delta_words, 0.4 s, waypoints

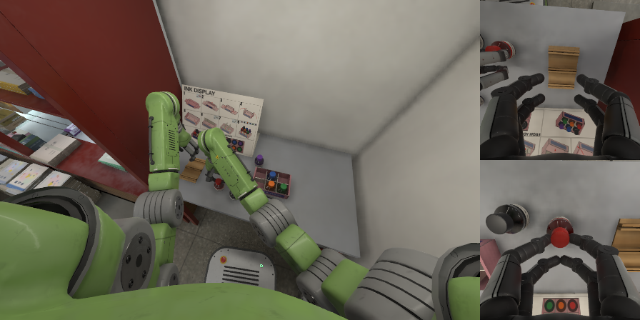R -92 652 351, 0 100 0, -96 0 27, 22, tips 18 -18 147, 18 20 147, -18 7 142, -18 -7 142. L -236 564 417, 0 100 0, -96 0 27, 48, tips 19 32 146, 18 -32 147, -18 -32 146, -18 32 146. Base. Camera 715, 0 82 57, 100 0 0

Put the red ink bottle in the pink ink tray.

R up 10 tipaway 0 close 15t500513495i500480492m500495497r500504498 L near 1 tipaway 0 open 1t500500500i500500500m500500500r500500500 B500500500
